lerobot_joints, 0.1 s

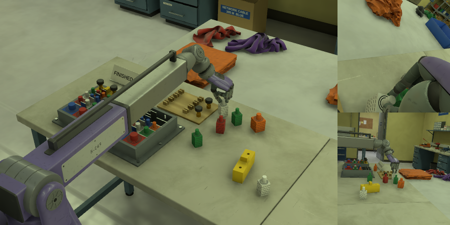R joints -27 90 310 -34 -72 66, 858 306 84, 0 0 -100, 83 -56 0, 0, tips 15 39 121, 16 64 122, 7 34 82, -8 30 73, -16 31 63. Torso joints 652. Base. Camera -58 -935 1115, 39 72 -58, 87 -50 -3
{"j1.pos": -26.7, "j2.pos": 89.5, "j3.pos": 309.7, "j4.pos": -33.6, "j5.pos": -72.4, "j6.pos": 66.2, "grip.pos": 0, "thumb_x.pos": 15.4, "thumb_y.pos": 38.9, "thumb_z.pos": 121.2, "index_x.pos": 15.8, "index_y.pos": 64.1, "index_z.pos": 122.4, "middle_x.pos": 6.6, "middle_y.pos": 33.7, "middle_z.pos": 81.7, "ring_x.pos": -8.4, "ring_y.pos": 29.6, "ring_z.pos": 72.8, "little_x.pos": -16.4, "little_y.pos": 31.2, "little_z.pos": 63.3, "t1.pos": 652.3, "forward.pos": 0.0, "left.pos": 0.0, "turn_left.pos": 0.0}

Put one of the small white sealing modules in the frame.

{"j1.pos": -26.5, "j2.pos": 92.8, "j3.pos": 304.7, "j4.pos": -32.0, "j5.pos": -73.2, "j6.pos": 61.0, "grip.pos": 1, "thumb_x.pos": 16.0, "thumb_y.pos": 45.2, "thumb_z.pos": 119.2, "index_x.pos": 16.5, "index_y.pos": 58.9, "index_z.pos": 121.4, "middle_x.pos": 6.6, "middle_y.pos": 32.7, "middle_z.pos": 77.7, "ring_x.pos": -8.4, "ring_y.pos": 28.6, "ring_z.pos": 68.8, "little_x.pos": -16.4, "little_y.pos": 30.2, "little_z.pos": 59.3, "t1.pos": 652.4, "forward.pos": 0.0, "left.pos": 0.0, "turn_left.pos": 0.0}
